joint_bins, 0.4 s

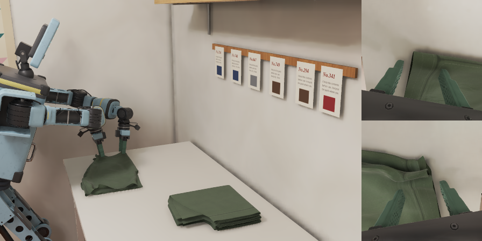R joints 99 -15 -102 69 -109 85 -92, 432 132 818, 14 -13 -98, 2 99 -13, 61. L joints 97 24 -91 69 91 -80 -135, 548 134 816, -17 -12 -98, 1 -99 12, 61. Torso joints 440. Base. Camera 90 -2077 1589, 33 91 -26, 94 -35 -3

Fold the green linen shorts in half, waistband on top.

125 127 126 125 126 125 127 141 125 126 128 124 126 130 126 141 128 128 128 128
